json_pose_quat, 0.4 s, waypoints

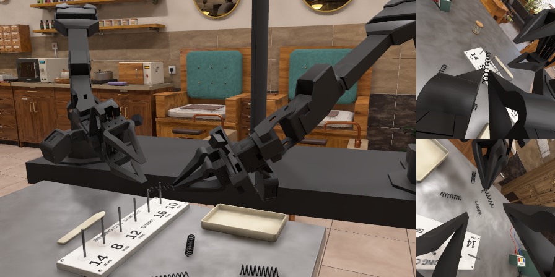R 460 -76 146, 36 77 -52, 54 28 79, 54. L 464 4 127, 31 -81 -49, -80 -50 33, 7. Camera 993 227 333, -93 -31 -22, -31 95 -1
{"right": {"position": [0.460, -0.076, 0.146], "rotation": [0.016, 0.346, 0.801, 0.489], "gripper": 0.054}, "left": {"position": [0.464, 0.004, 0.127], "rotation": [0.361, 0.791, -0.343, 0.354], "gripper": 0.007}}

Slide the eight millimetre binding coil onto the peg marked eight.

{"right": {"position": [0.470, -0.049, 0.143], "rotation": [-0.011, 0.302, 0.820, 0.485], "gripper": 0.026}, "left": {"gripper": 0.002}}
